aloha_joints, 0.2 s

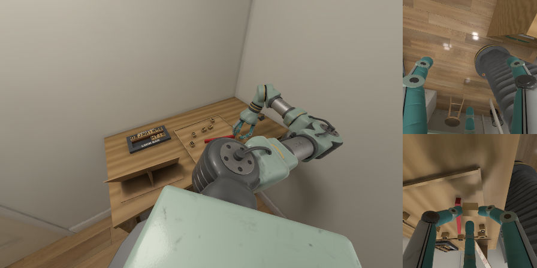R joints 107 143 -94 92 -122 116 -3, -2 -648 915, 29 20 -93, -10 98 18, 29, tips 0 -24 147, 21 13 146, -17 10 146. L joints 104 39 -83 114 -117 124 -56, 423 160 1088, 0 0 -100, 0 -100 0, 142, tips 0 82 147, 71 -41 147, -71 -41 147. Torso joints 371. Base. Head -74 43. Camera 45 -82 1411, 20 -70 -68, -96 -27 0
[1.808, 0.675, -1.445, 1.994, -2.041, 2.164, -0.971, 1.00, 0.000, 0.082, 0.147, 0.071, -0.041, 0.147, -0.071, -0.041, 0.147, 1.873, 2.500, -1.643, 1.602, -2.122, 2.032, -0.052, 0.21, 0.000, -0.024, 0.147, 0.021, 0.013, 0.146, -0.017, 0.010, 0.146, 0.371, 0.000, 0.000, 0.000, -1.292, 0.751]

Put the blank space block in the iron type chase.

[1.808, 0.675, -1.445, 1.993, -2.041, 2.164, -0.972, 1.00, 0.000, 0.082, 0.147, 0.071, -0.041, 0.147, -0.071, -0.041, 0.147, 1.891, 2.480, -1.650, 1.652, -2.129, 2.034, 0.011, 0.10, 0.000, -0.020, 0.146, 0.018, 0.009, 0.145, -0.017, 0.010, 0.145, 0.371, 0.000, 0.000, 0.000, -1.292, 0.751]
